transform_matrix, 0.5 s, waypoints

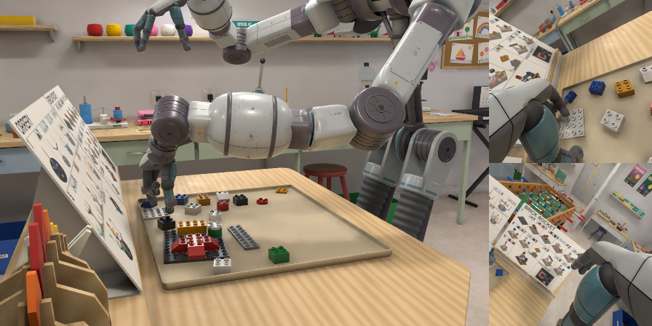R 650 -300 428, 0 0 -100, 100 0 0, 119, tips 21 -14 152, 30 130 154, 6 130 155. L 779 59 39, -1 0 -100, -20 98 0, 40, tips 22 -17 146, 22 -100 147, 8 -54 93. Camera 1064 1140 390, -42 -88 -22, -90 43 -1
right matrix: -0.002 1.000 0.002 0.650 1.000 0.002 -0.003 -0.300 -0.003 0.002 -1.000 0.428; gripper: 0.119; thumb: 0.021 -0.014 0.152; index: 0.030 0.130 0.154; middle: 0.006 0.130 0.155
left matrix: -0.979 -0.202 -0.008 0.779 -0.202 0.979 0.003 0.059 0.007 0.005 -1.000 0.039; gripper: 0.040; thumb: 0.022 -0.017 0.146; index: 0.022 -0.100 0.147; middle: 0.008 -0.054 0.093

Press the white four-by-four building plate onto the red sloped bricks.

right matrix: 0.001 1.000 -0.001 0.650 1.000 -0.001 0.000 -0.300 0.000 -0.001 -1.000 0.428
left matrix: -0.926 -0.379 0.003 0.776 -0.379 0.926 -0.001 0.068 -0.002 -0.002 -1.000 0.032; thumb: 0.022 -0.016 0.146; middle: 0.008 -0.054 0.092
